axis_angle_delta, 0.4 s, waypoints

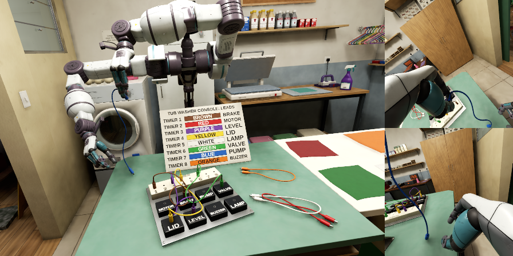R 543 -443 66, 24 67 -70, 96 -25 9, 22, tips 21 28 153, 22 86 155, 9 54 93. L 587 -312 395, 1 1 -100, -100 0 -1, 0, tips 22 -44 153, 24 -71 155, 9 -56 79. Base. Camera 1442 -127 536, -93 8 -35, 11 99 -7

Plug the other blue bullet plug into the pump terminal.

right position: 0.9 2.2 -1.1; rotation: 0.62 -0.34 0.71 11.0; gripper: 1.8; thumb: 0.0 0.3 0.0; index: 0.0 -0.2 0.0; middle: 0.0 0.0 0.0
left position: 0.0 0.0 0.0; thumb: 0.3 -1.9 -0.7; index: 0.3 1.8 -0.7; middle: 0.0 0.0 0.0
base: 0.0 0.0 0.0
